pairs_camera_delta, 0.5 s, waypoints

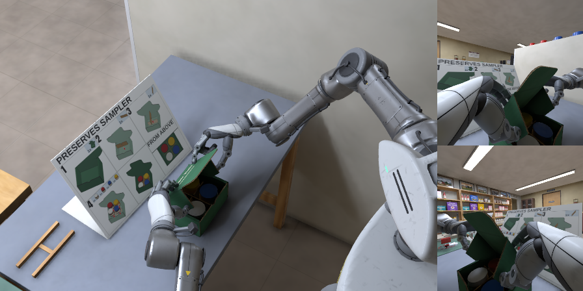R -36 54 1560, -39 92 5, -90 -37 -22, 35, tips 13 16 134, 16 87 135, 7 47 80, -11 44 72. L -109 146 1479, 38 -8 92, 56 81 -16, 53, tips 13 -16 134, 25 -86 136, 6 -85 135, -11 -86 131. Base. Camera 1354, 0 -66 -76

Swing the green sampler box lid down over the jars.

R: position x=+3 y=+8 z=+6 rotation rx=-0.1 ry=+0.1 rz=-0.1 grip=-14 thumb thumb_x=+1 thumb_y=+9 thumb_z=-1 index index_x=+1 index_y=-10 index_z=-1 middle middle_x=+0 middle_y=+0 middle_z=-7 ring ring_x=+0 ring_y=+0 ring_z=-6 | L: position x=+3 y=+7 z=+5 rotation rx=+0.0 ry=+0.1 rz=-0.1 grip=-1 thumb thumb_x=+0 thumb_y=+0 thumb_z=-1 index index_x=+0 index_y=+1 index_z=+0 middle middle_x=+0 middle_y=+0 middle_z=+0 ring ring_x=+0 ring_y=+0 ring_z=+0 | base forward=+0 left=+0 turn_left=+0.0
